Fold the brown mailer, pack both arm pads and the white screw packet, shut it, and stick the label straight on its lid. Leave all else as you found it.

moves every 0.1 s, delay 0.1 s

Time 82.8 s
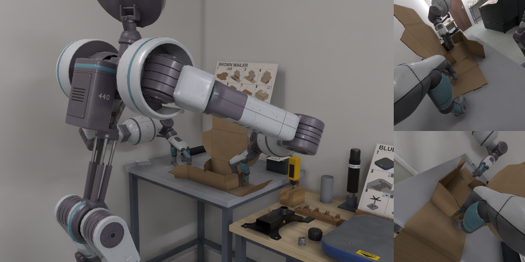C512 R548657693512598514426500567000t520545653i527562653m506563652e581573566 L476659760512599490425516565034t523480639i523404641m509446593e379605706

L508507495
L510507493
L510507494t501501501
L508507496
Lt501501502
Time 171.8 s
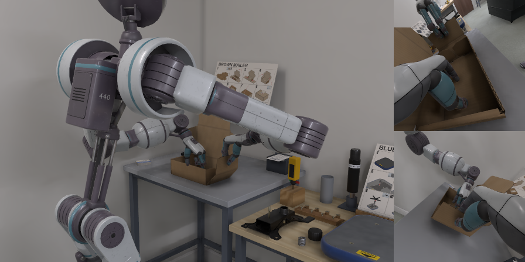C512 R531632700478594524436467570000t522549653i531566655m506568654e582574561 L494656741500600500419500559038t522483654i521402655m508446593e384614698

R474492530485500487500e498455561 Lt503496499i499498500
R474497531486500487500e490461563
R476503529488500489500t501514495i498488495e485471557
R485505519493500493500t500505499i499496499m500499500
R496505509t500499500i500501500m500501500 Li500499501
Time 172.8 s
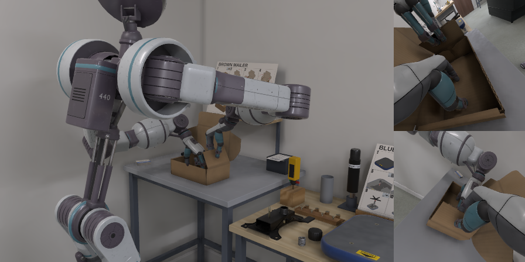C512 R519628713500600500433500574004t522546653i531569656m506570654e578551595 L493656741501600500419501559038t522483653i521402655m508446593e384615698

Rt499490500i500516500m500510500
Rt499486499i499515498m500511500
Rt499484498m500512500
Rt500483498i499506499m500510500
Rt500487498m500506500
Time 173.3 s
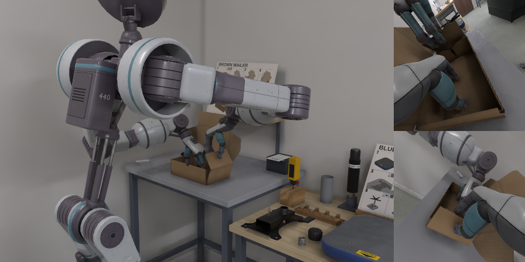C512 R519629713500600500433500574037t521528652i530586654m506585654e578552594 L493656741500600500419500559038t522482654i521402655m508446593e384614698

Rt500492499m500502500 Li500499500
R503503501t500498500
R512504492502499503500t501504501
R522505481504499505500t501508502
R528507475506500507500t501508502 Lt503497500
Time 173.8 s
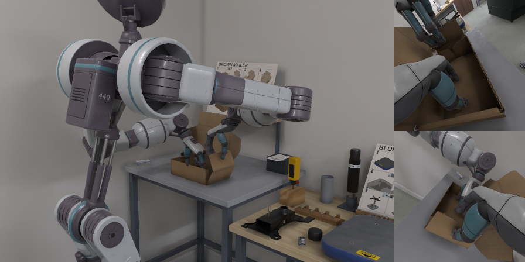C512 R521629711498600502432497573049t521520652i530589654m506589654e579553592 L493656741500600500419500559037t523481654i522401655m508446593e384614698

R528507475507500508500t500507501e512519453 Li499500500
R524501479507500507500t500503500e509513458 Li499500500
R520491484506500506500t500502500
R518482486505500506500t500501500
R518478485504500506500
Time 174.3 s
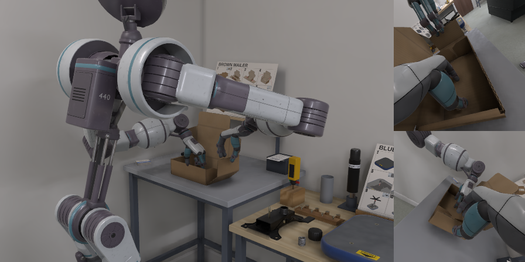C512 R533626699487598515434480572041t522527653i530589654m506589654e585560569 L493656741500600501419500559038t522482653i521402654m508446593e384614698

R519476485505500506500 Lt503497500
R518477486505500505500
R511487492503500504500e503499483
Re502497495
hold
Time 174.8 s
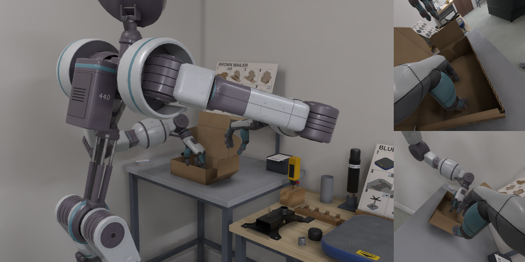C512 R540615691479595523436469570041t522528653i530589654m506589654e587561554 L493656741500600500419500559038t522483653i521402654m508446593e384614698

R501503504 Li500500501
hold
hold
R502503503
R502503504
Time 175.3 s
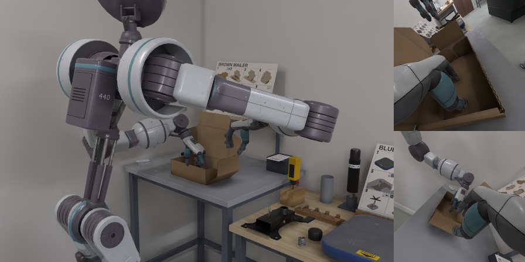C512 R540615692479595523436469570041t522528653i530589654m506589654e588561555 L493656741501600500419500559038t522483653i521402655m508446593e384614698

hold
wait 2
Rt499499500i499502501m500499500
Rt499490502i498512503m500490495
Rt499476502i495522502m501471472
Rt500466500i493533499m502469454 Li499499500
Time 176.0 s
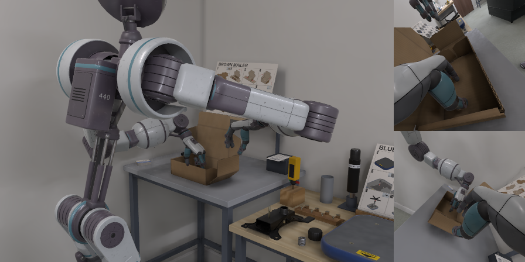C512 R540615692479595523436469570046t521523654i529596656m505583652e588561555 L493656741501600500419500559038t522483653i521402655m508446593e384614698

Rt501472498i493529496m504480452
Rt501479497m503493466 Lt503496501
Rm500499485
Ri500502499m500499492
hold
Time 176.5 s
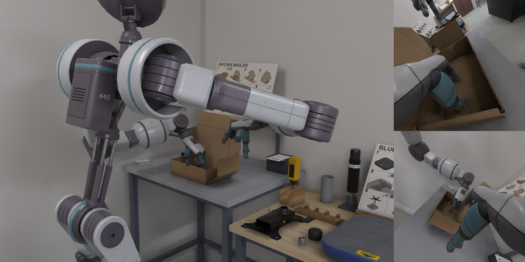C512 R540615692479595523436469570085t522487652i521629653m509555596e588561555 L493656741500600500419500559038t522482654i521402654m508446593e384614698

R503503501t499507501i500497501m500499498 Lt503496500
R505505499501500501500t500511501i500496501
R507507498502501502500t500512501i500494500
R507508497502501503500t500510500i500491500
R507507497502500503500t500510500i500491499 Li500500501
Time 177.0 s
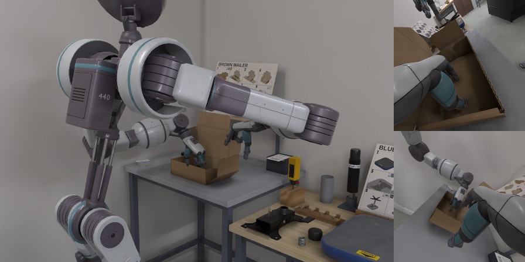C512 R541617691477594525437466570069t522498653i522619656m509554593e587562553 L493656741500600500419500559038t522482653i521401654m508446593e384614698

R508507497502500503500t500510500i500491499
R507508497502500503500t500511500i500491500
R507508497503501503500t500511500i500490500 Lt503497500
R507508497t500511500i500489500
R508507497502500502500t500510500i500489500
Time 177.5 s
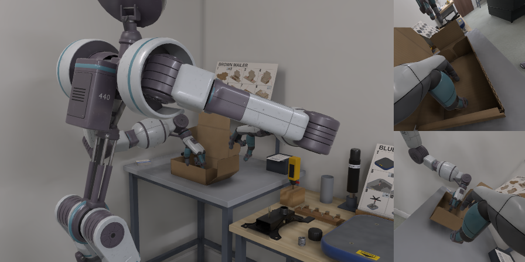C512 R544619688473592530439460568046t522513653i522604655m509554593e586568547 L493656741501600500419500559038t522482653i521402655m508446593e384614698

R507507497502500503500t500509500i500489500
R507509497502501503500t500509500i501489500
R507508497503501503500t500509500i501489500 Li499499500
R507508497503500502500t499509500i500495500
R505509499502500502500t500502500i500496500
